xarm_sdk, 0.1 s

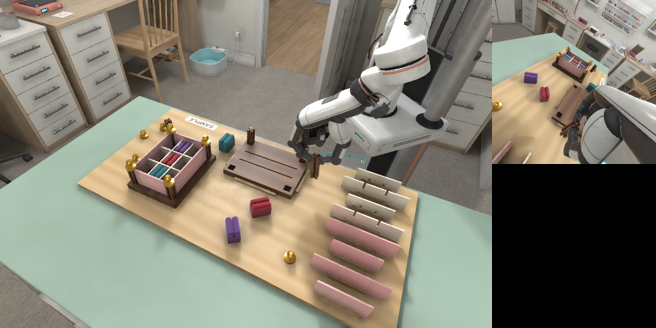R 502 298 114, 1 15 -99, 70 -71 -11, 3, tips 25 49 154, 26 82 156, 9 64 89, -14 61 79, -31 60 72. Camera 853 740 632, -25 -67 -70, -94 35 1
arm.set_servo_cartesian([501.7, 298.3, 114.5, -173.8, -6.4, 43.8])
arm.set_gripper_position(21)
arm.move_thumb(24.8, 48.6, 154.0)
arm.move_index(25.6, 82.2, 156.4)
arm.move_middle(9.2, 64.3, 89.3)
arm.move_ring(-14.2, 61.1, 79.3)
arm.move_little(-31.2, 59.8, 72.2)

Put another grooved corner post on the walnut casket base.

arm.set_servo_cartesian([537.5, 288.3, 102.1, -172.6, -8.6, 42.2])
arm.set_gripper_position(0)
arm.move_thumb(25.7, 57.9, 150.0)
arm.move_index(27.4, 71.4, 151.1)
arm.move_middle(9.2, 64.4, 89.3)
arm.move_ring(-14.6, 60.9, 79.4)
arm.move_little(-30.7, 59.8, 72.2)
